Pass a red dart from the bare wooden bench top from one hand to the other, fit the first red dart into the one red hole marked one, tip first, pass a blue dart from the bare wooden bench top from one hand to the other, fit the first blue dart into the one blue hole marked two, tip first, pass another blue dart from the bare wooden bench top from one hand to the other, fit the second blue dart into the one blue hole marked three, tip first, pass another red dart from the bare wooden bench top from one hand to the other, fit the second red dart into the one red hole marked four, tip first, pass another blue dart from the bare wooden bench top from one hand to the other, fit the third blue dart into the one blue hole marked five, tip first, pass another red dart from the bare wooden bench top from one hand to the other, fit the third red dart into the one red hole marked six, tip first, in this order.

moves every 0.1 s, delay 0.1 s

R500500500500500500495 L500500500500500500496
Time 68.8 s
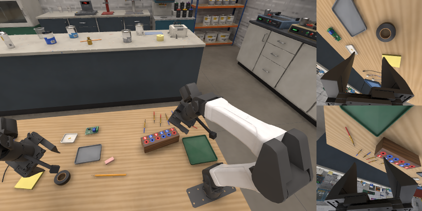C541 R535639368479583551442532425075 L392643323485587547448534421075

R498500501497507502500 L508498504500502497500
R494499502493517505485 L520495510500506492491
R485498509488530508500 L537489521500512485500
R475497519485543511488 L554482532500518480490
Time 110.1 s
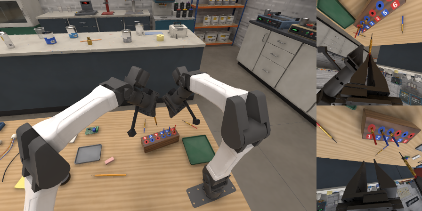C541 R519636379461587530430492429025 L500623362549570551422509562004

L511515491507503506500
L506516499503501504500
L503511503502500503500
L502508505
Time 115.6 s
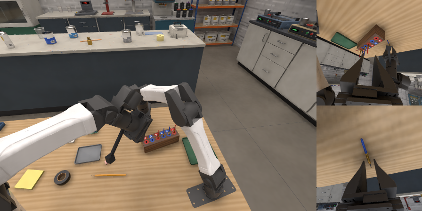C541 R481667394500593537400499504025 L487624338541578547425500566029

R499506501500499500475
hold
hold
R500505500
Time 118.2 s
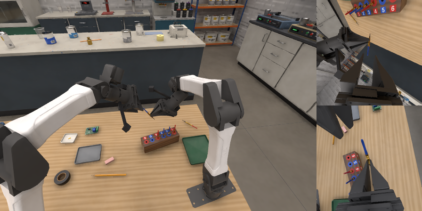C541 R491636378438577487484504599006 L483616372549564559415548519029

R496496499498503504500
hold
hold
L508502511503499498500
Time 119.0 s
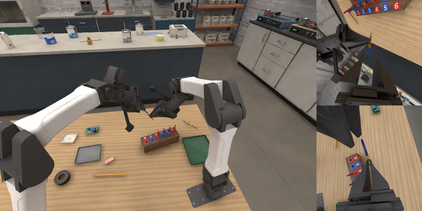C541 R491636377436576487487505599006 L487619375550563560415549520029

L509509512501499499471
hold
hold
hold
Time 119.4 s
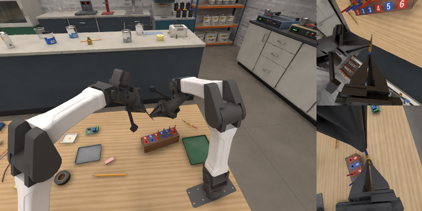C541 R491636378436576488487505599006 L489623377550563560415549519003

hold
hold
R498496499500500502515
hold
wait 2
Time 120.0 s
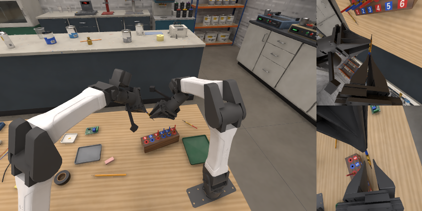C541 R491636377436576488487505599021 L489623377550563560415549519003

R503494498500499501500 L499499501501500502500
R511491494500496499500 L496500497502502505500
R524486493506489497500 L494503489504507512500
R539483494517480494500 L493508477506514522500
R552485494528472491500 L496508464509522531500
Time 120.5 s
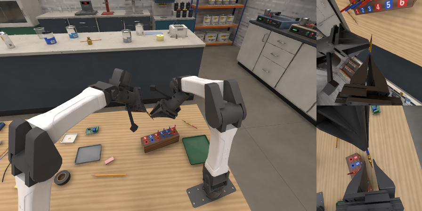C541 R493634378436576488486504599021 L489622377549563560414547521003

R560489492536464488500 L500506453512528537500
R563495487540458484503 L503504449513531537500
R562501483541454481500 L504502452512529533500
R558507480541452478500 L505505462509524526500
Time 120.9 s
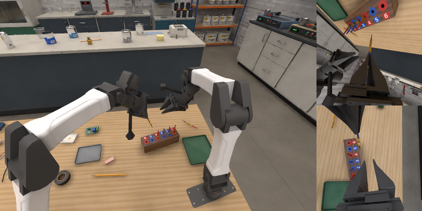C541 R507628379444583497463478590023 L492623365545570556413521544003

R552511479541451476500 L506511474504516519500
R546516480540451473500 L504516486501509512500
R540520482539451472500 L502517494499504508500
R534524484538454471503 L500516498498502506500
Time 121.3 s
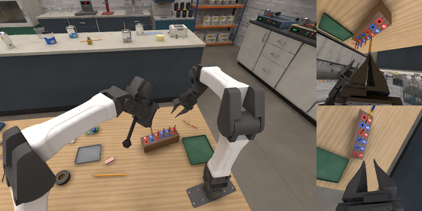C541 R521629372459591510427461555024 L496625355542575551422501562003

R528527485536457472500 L499513499
R520526485530463476500
R513523485522472482500 L497505500
R507517490515481488500
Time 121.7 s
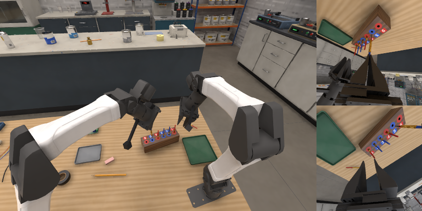C541 R529637362474593526404473503027 L497628355540577549423499564003

R504510496
hold
hold
hold
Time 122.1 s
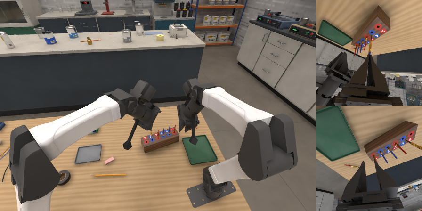C541 R530641359478593530403480490027 L496629355540577549423499564003

hold
hold
R501500510504490499500 L500503501500500501500
R503500519506480499500 L501504502
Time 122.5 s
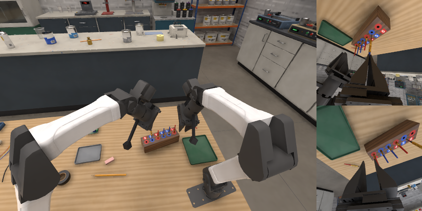C541 R530641360478592531403480489027 L496629355540577549423499564003

R509503534510468498500 L501508502499500501500
R516505547513460497500 L502513503498500502500
R523509556516455495500 L504518505498500502500
R529511562518453494500 L506523506498500502500
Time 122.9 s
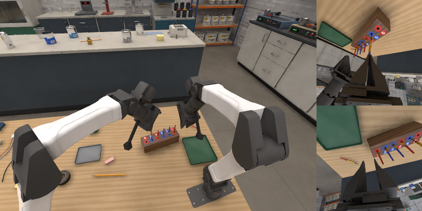C541 R534642368474592530407484468027 L497631355539578548423499564003

R533513565520455494500 L506527506498500502500
R536515565520458494500 L506528506498500502500
R531518557517467495500 L504527504497500502500
R524521547513477497500 L502523502497500503500
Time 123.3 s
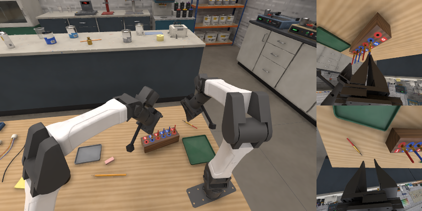C541 R544647384468589532423495436027 L498639356537581545423499564003

R512521530508487499500 L501515501
R503518515503494500500
R498511507 L500505501
R497507503
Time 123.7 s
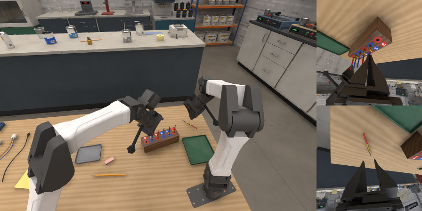C541 R549654392466588532432501427027 L498643356535583543423499564003

hold
hold
hold
R498505509503500500500 L500502501500500500511
R497511514505501499500 L499499500
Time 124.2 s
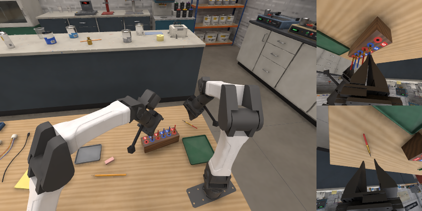C541 R549655393466588532432501427027 L498643356535583543423499564003

R495521515 L497497497499500501500
R493528514503501499500 L494493493498500502500
R494530512 L488482487497500503500
R495527510501501499500 L484471484496500503500
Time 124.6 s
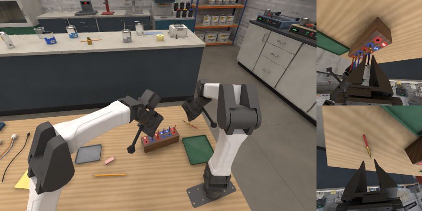C541 R547661394466588533433501426027 L498642356535583543423500564014

R497522507501501499500 L486463487498500501500
R499516504500501499500 L491465491500500500500
R500511502 L495476493500500500500
hold
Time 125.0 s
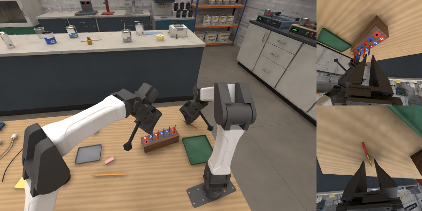C541 R546667395466589532433501426027 L495633354535583543423500564014

hold
R501504502500501499473
hold
L498498498500500500500
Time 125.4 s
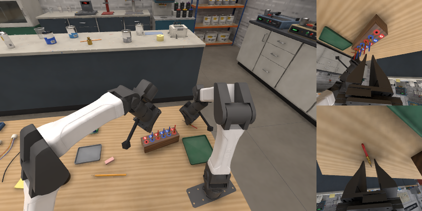C541 R546668395466589532432501426020 L495630353535583543423500564014

hold
hold
hold
hold
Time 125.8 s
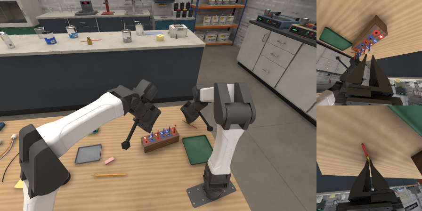C541 R546668395466589532432501426005 L495630352535583543423500564014

R502494495498500499500 L501487510507504495503
R503484489495500500500 L499476519514508490510
R500469483492502503500 L489461528524512486500
R494455477488506506500 L479451532531514484504
R479445470482514512500 L472455528531512486500
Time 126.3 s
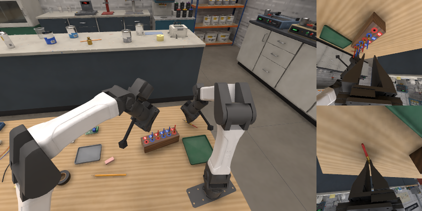C541 R546664395466589531432500427005 L492627355540579547425499566024

R462440464475523518500 L472466522526509489500
R449440460467531523500 L481483516517506494500
R439442458461536525500 L491496510509504497500
R435445458456538525500 L500501507
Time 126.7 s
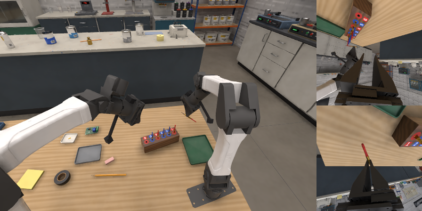C541 R539647392460588527424485437005 L480619360550563560428490569028

R433449459453539524500
R434454462451539522500
R435459465450539520500
R437467471449539517500
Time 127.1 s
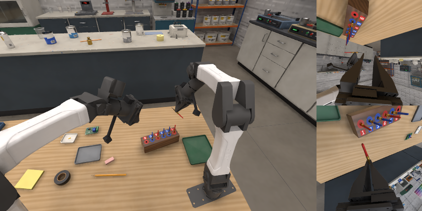C541 R519631383445583510417448479005 L480619361551561561429489570028

R439473477449538515500
R441482485449536513500
R442490491450535511500
R444500494450533509500
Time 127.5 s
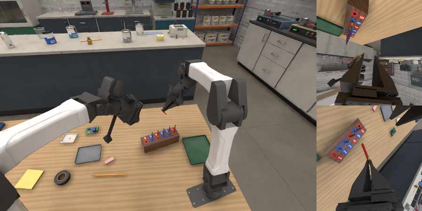C541 R505625377437577495424439523005 L480619362551560561429489570028

R447510495450532506500
R452522494451529503500
R458530492454526501500
R469531490462520499500
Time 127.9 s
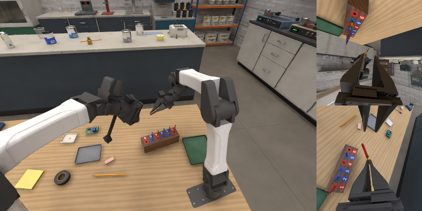C541 R490629373430568479439458567005 L480619362551560561430489570028

R479526489472513499500
R487515494483508500500
hold
hold
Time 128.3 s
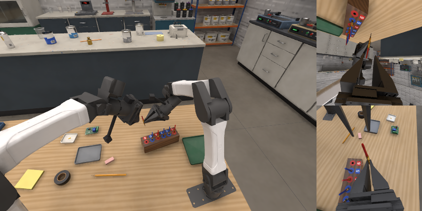C541 R483639368428562468450486585005 L480619362551560561430489570028

R497499501
hold
hold
L508501509503499498500
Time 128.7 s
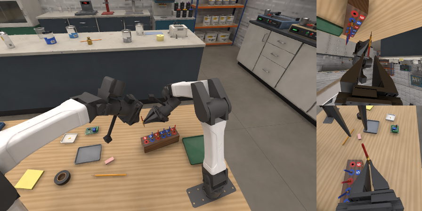C541 R483639368428561468451488586005 L480619362551560561430489570028

L515504516504498497500
L518512520503498498500
L518515520502498499500
L513512516501499499500
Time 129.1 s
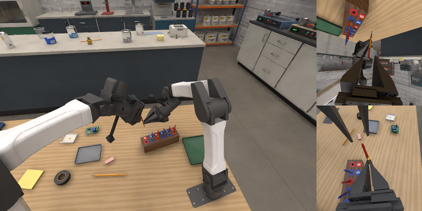C541 R483639368428561468451488586005 L483622364551560562429489570028

L509507512
L505502508501499499500
hold
L502499504501499499472
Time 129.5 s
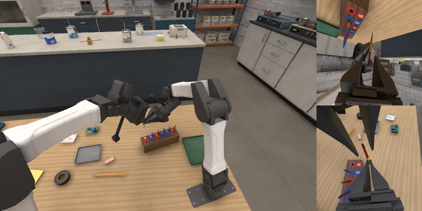C541 R483639368428561468451488586005 L486625367551560562429489570028

L501499503
hold
hold
hold
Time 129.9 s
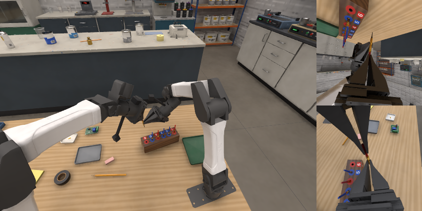C541 R483639368428561468451487586005 L486625367551560562429489570004

hold
R498498500499500501515
hold
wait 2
R504498501499500499500 L499500499499497499500
